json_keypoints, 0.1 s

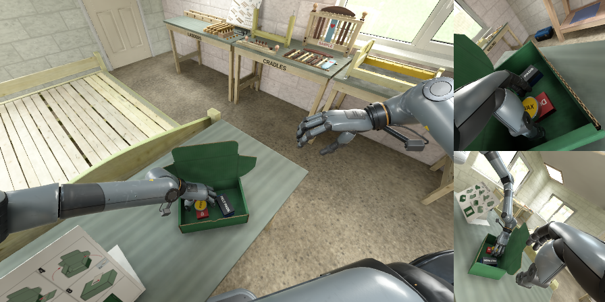R 403 -338 1136, 16 38 -91, 35 84 41, 60, tips 16 8 123, 27 85 125, 6 85 124, -16 85 121. L 469 -6 820, 0 -1 -100, 1 100 -1, 76, tips 17 0 124, 28 -93 125, 6 -93 125, -17 -93 121. Base. Head -15 48. Camera 125 -20 1506, 65 -17 -74, -26 -97 0
{"right": {"points": [383.7, -383.6, 1245.4, 388.7, -371.4, 1119.6, 417.0, -304.3, 1152.6], "thumb": [16.3, 8.2, 123.3], "index": [27.0, 84.7, 124.8], "middle": [5.6, 84.6, 124.3], "ring": [-16.0, 85.0, 120.8]}, "left": {"points": [468.7, -4.8, 939.6, 469.0, 42.4, 819.3, 468.2, -53.6, 820.0], "thumb": [16.7, -0.2, 123.9], "index": [27.8, -92.6, 125.1], "middle": [5.6, -92.7, 124.8], "ring": [-16.7, -93.1, 120.8]}, "base": [0.0, 0.0, 0.000], "head": [-0.260, 0.840]}

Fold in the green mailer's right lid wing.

{"right": {"points": [399.4, -377.1, 1193.0, 403.4, -364.7, 1067.2, 427.9, -295.9, 1100.3], "thumb": [16.4, 8.0, 123.3], "index": [27.4, 84.8, 124.8], "middle": [5.6, 84.5, 124.3], "ring": [-16.3, 84.8, 120.7]}, "left": {"points": [469.9, -5.2, 936.0, 470.0, 42.0, 815.7, 469.4, -54.0, 816.3], "thumb": [16.8, -0.7, 123.9], "index": [27.5, -92.1, 125.0], "middle": [5.6, -92.9, 124.8], "ring": [-16.6, -92.6, 121.0]}}
